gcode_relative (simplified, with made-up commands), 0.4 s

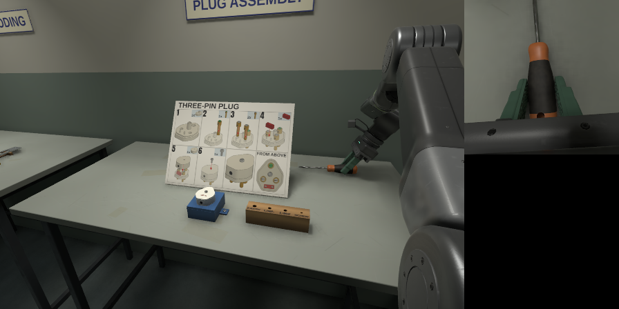R 764 -36 19, 3 51 -86, 100 -5 0, 33. Base. Camera -97 169 417, 89 23 -39, 24 -97 -3

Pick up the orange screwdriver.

G91 G1 X-0.2 Y-0.3 Z1.7 A0.1 B0.1 C0.0 S22.6
